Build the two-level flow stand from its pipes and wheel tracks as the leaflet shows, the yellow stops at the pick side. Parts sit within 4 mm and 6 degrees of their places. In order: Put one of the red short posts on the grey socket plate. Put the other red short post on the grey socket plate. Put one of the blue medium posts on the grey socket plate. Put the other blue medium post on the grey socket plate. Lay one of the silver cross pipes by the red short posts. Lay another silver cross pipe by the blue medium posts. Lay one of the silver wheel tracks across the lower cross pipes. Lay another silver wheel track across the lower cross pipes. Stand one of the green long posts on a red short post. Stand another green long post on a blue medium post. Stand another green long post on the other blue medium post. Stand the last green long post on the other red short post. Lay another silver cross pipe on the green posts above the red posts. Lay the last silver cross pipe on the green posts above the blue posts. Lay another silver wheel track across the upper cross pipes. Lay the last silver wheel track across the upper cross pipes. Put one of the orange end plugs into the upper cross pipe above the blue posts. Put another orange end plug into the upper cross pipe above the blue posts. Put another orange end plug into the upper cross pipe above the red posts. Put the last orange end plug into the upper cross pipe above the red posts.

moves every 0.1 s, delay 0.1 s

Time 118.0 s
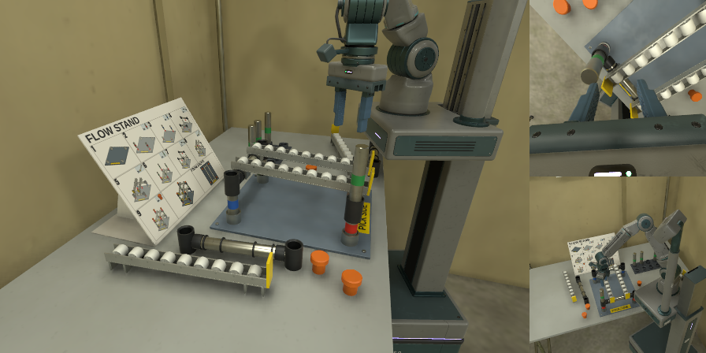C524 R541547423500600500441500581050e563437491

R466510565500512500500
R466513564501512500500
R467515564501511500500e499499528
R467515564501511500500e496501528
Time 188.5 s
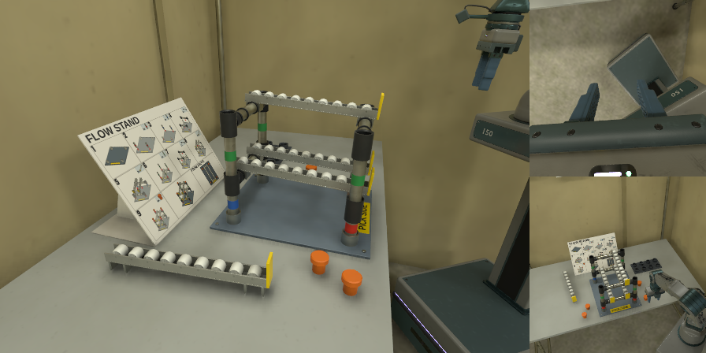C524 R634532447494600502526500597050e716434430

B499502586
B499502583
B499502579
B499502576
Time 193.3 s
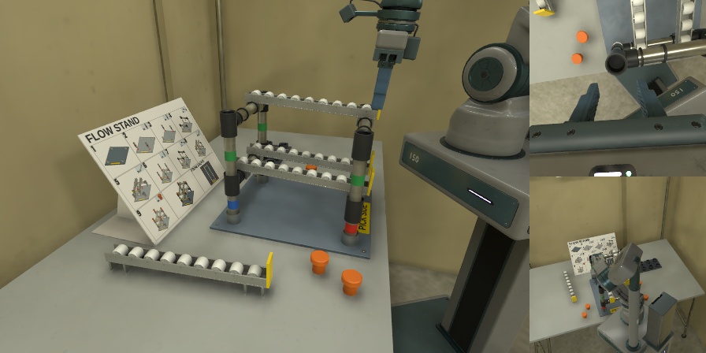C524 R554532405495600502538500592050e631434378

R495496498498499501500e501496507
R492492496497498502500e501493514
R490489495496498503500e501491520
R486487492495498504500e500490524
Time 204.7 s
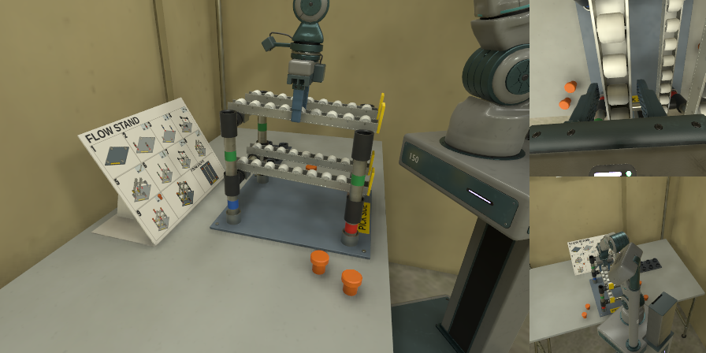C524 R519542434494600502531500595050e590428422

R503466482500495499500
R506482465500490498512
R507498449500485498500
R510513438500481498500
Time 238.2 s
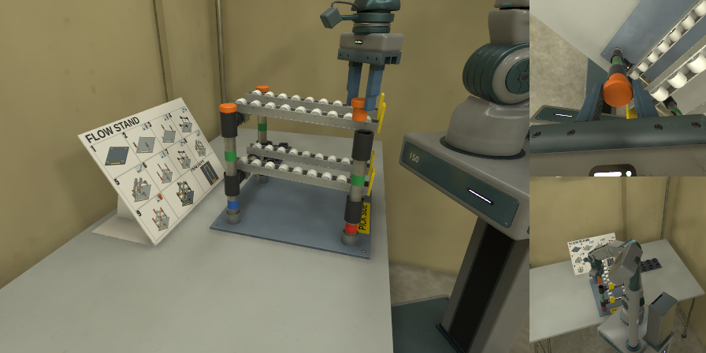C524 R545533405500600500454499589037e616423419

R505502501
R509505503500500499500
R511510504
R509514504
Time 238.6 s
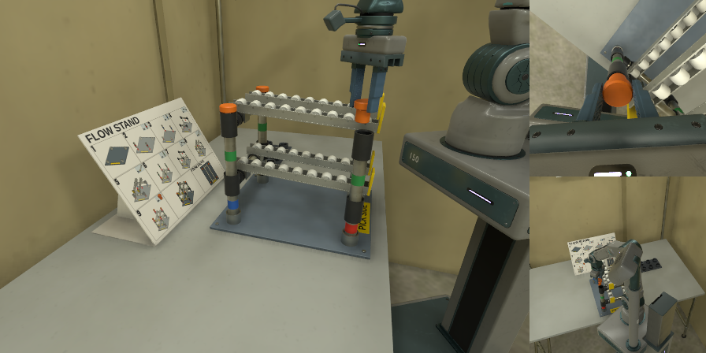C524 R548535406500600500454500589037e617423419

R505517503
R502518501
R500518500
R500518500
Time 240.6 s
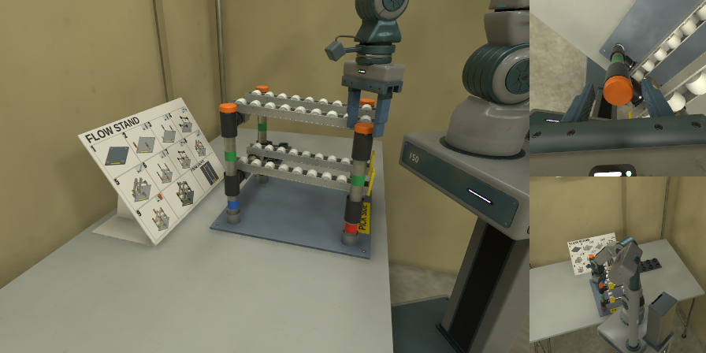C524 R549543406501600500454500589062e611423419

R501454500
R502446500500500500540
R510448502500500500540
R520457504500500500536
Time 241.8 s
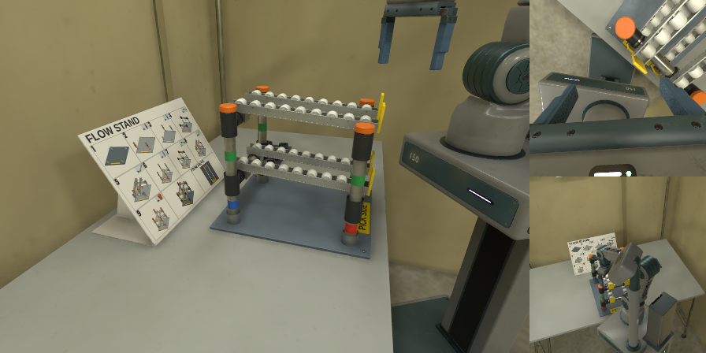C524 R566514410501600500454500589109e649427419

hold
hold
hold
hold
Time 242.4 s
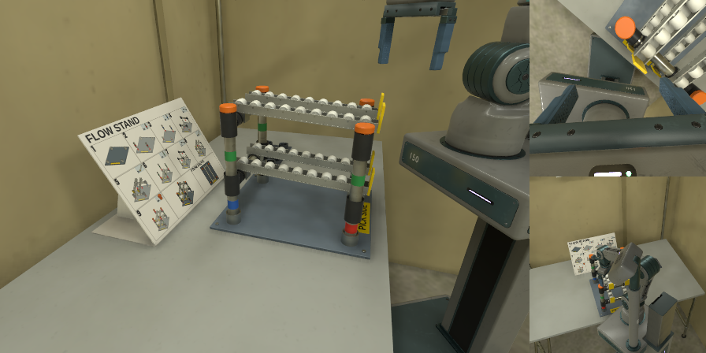C524 R566514410501600500454500589109e649427419

done
